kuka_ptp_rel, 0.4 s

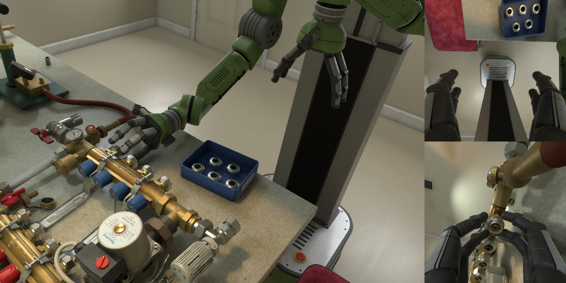R joints 7 5 -1 58 -24 35 166, 637 -232 829, 100 1 0, 0 -31 -95, 22, tips 18 -19 147, 18 19 147, -18 19 147, -18 -19 147. L joints -34 -56 93 79 113 156 -123, 315 41 986, 0 0 -100, 0 -100 0, 126, tips 18 74 147, 18 -74 147, -18 -74 147, -18 74 147. Torso joints 757. Camera 1016 291 1338, -66 -46 -60, -63 77 9

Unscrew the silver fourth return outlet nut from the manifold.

R: PTP_REL {A1 -0.02, A2 0.10, A3 -0.09, A4 -0.10, A5 0.05, A6 0.14, A7 -1.57}
R: GRIP(7.1)
R: SET_thumb({thumb_x 0.0, thumb_y 7.1, thumb_z 0.0})
R: SET_index({index_x 0.0, index_y -6.6, index_z 0.0})
R: SET_middle({middle_x 0.0, middle_y -6.6, middle_z 0.0})
R: SET_ring({ring_x 0.0, ring_y 6.5, ring_z 0.1})
L: PTP_REL {A1 -0.02, A2 -0.05, A3 0.00, A4 0.06, A5 -0.01, A6 0.00, A7 0.02}
